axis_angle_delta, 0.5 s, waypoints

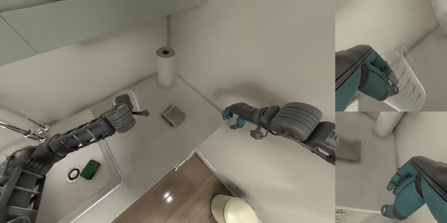R 490 -225 1076, 0 0 -100, 91 42 0, 30, tips 15 24 124, 21 69 125, 4 69 125, -13 70 122. L 529 249 1034, 25 14 -96, -83 -48 -29, 0, tips 16 -39 124, 22 -54 126, 4 -52 124, -13 -54 122. Base. Head 8 58. Camera 228 10 1525, 52 7 -85, 14 -99 0

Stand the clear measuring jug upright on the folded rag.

right position: 0.0 0.0 0.0; gripper: 3.1; thumb: 0.0 0.0 0.0; index: 0.0 0.1 0.0; middle: 0.0 0.0 0.0; ring: 0.0 -0.1 0.0
left position: 0.0 0.1 7.0; rotation: -0.05 -0.84 -0.54 0.2; thumb: 0.0 -2.0 -0.8; index: -0.2 1.3 -0.5; middle: 0.0 0.3 -0.1; ring: 0.1 0.4 -0.2
base: 0.0 0.0 0.0
